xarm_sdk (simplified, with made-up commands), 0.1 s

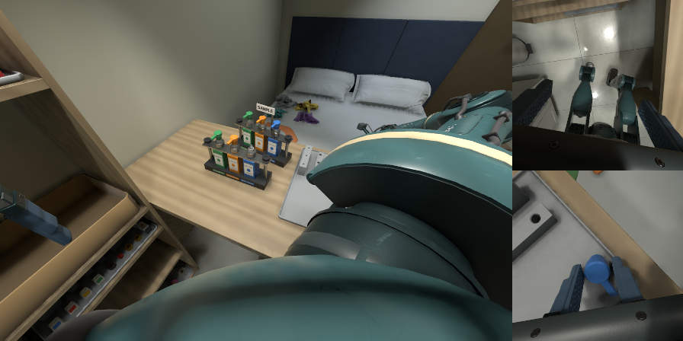R 217 -773 32, 50 -11 -86, -15 -99 4, 37. L 334 112 331, 0 0 -100, 0 -100 0, 110. Base. Head -45 45. Camera 87 -58 544, 50 -50 -71, -71 -71 0
right.set_servo_cartesian([217.4, -772.9, 32.0, 177.5, -30.9, -7.3])
right.set_gripper_position(282)
left.set_servo_cartesian([334.2, 112.2, 330.6, 179.9, -0.1, 0.0])
left.set_gripper_position(850)
base.move(0.0, 0.0, 0.0)
head.move(-45.1, 44.9)

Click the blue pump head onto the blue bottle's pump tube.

right.set_servo_cartesian([217.0, -772.8, 32.2, 177.5, -30.9, -7.3])
right.set_gripper_position(149)
left.set_servo_cartesian([334.4, 112.1, 330.8, 179.9, -0.1, 0.0])
base.move(0.1, -0.1, 0.0)
head.move(-44.9, 44.9)
